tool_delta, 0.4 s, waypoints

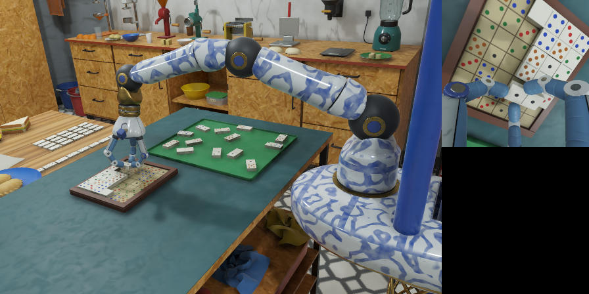R -289 503 981, -12 98 -18, -87 -1 50, 26, tips 0 -19 131, 20 9 132, -20 9 132. Base. Camera 546, -2 42 91, 100 5 0

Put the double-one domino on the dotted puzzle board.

R497502517494499500485t500500500i495499498m504499498 B500500500
